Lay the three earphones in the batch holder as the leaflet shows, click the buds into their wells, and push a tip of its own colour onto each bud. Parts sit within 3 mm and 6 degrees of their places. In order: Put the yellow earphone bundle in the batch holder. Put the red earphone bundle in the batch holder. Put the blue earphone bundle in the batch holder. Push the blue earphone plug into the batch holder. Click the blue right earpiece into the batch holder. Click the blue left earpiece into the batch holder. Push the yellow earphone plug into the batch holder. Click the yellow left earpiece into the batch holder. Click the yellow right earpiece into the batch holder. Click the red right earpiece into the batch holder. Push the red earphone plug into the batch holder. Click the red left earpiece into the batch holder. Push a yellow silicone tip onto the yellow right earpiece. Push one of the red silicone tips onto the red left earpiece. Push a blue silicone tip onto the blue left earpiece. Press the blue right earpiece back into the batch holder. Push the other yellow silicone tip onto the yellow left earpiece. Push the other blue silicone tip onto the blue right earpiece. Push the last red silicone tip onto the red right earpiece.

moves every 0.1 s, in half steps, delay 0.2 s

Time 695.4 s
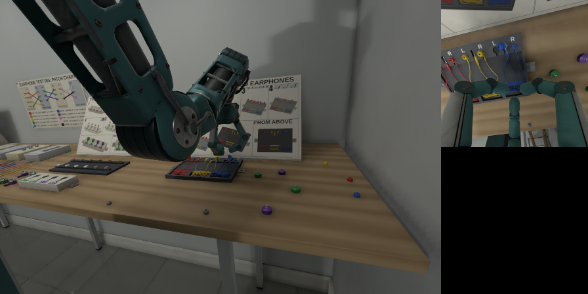C517 R498547387500600500550500413022t500481637i517510637m484510637e477511316

hold
hold
hold
hold
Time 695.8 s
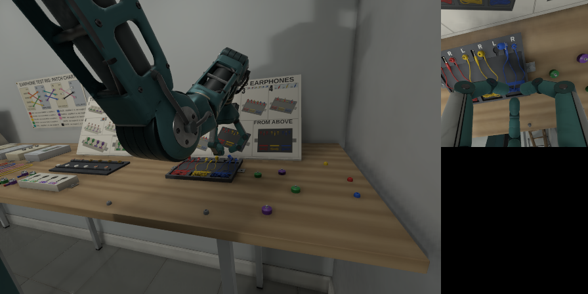C517 R498547387500600500550500413022t500481637i517510637m484510637e477511316

hold
hold
hold
hold
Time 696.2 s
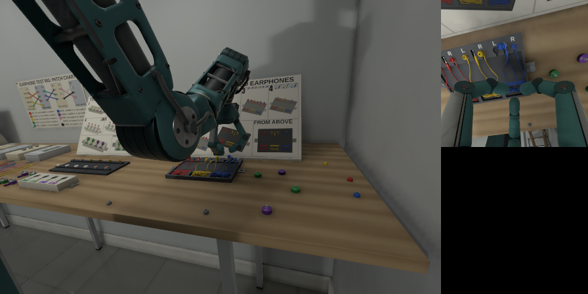C517 R498547387500600500550500413022t500481637i517510637m484510637e477511316

hold
hold
hold
R498504500
